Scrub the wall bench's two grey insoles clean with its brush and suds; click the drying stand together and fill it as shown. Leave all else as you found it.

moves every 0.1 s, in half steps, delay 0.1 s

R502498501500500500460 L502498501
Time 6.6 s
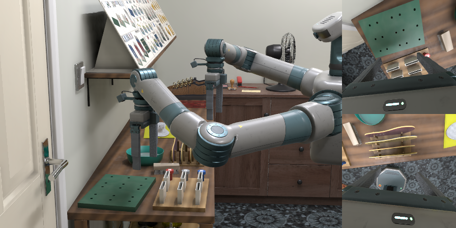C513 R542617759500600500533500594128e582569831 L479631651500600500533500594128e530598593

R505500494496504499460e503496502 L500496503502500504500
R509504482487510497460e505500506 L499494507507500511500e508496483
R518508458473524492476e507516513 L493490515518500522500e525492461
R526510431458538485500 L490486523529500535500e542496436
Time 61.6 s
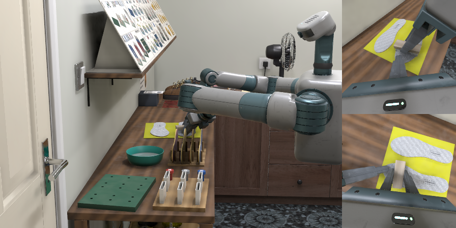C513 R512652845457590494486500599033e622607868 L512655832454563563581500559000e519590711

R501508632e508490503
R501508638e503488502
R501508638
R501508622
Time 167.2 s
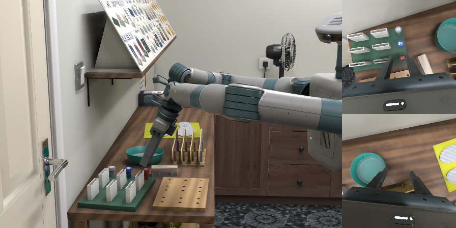C513 R485638772468593519547498588080e558596822 L477638675458591508520501598046e550571600

R495534663509554502500e543508533 L521456366
R495534663509554505500e538502530 L522460348
R495530663511554506500 L524462339
R495526666511554509500 L525464334
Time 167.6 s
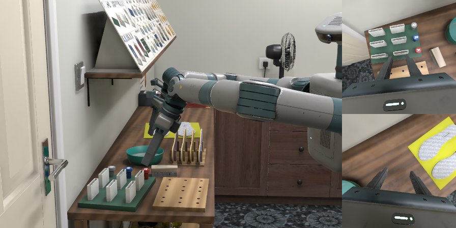C513 R483644800476592532573495569080e566597828 L480631653458590508520501598046e557566582

R495520666512554507500 L525460332e573498384
R496516664511554506500 L525460332e576496392
R497510663509554507500 L525460332e577500401
R499506661509552507500 L525464332e580506407
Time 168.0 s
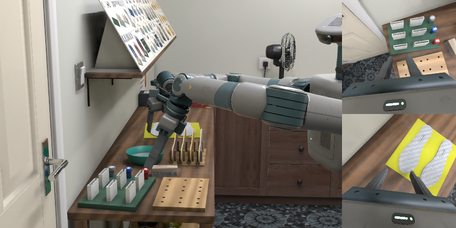C513 R482648828485589543591495542080e570597831 L484624625458590508520501598046e570565561

R498502658509550507500 L524462333e580506417
R500504652507548508500 L523466343e573508430
R502506641507544508500 L521468356e564506444
R505510618504536508500 L518476390
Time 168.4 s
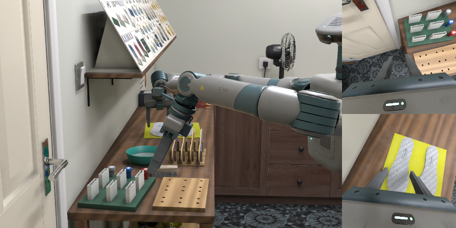C513 R482650856496587549599497513080e569597831 L488619598458591508520501598046e584566545

R502512588502528507500 L513482421
R503510555 L508490458
R501508528500508503500
hold
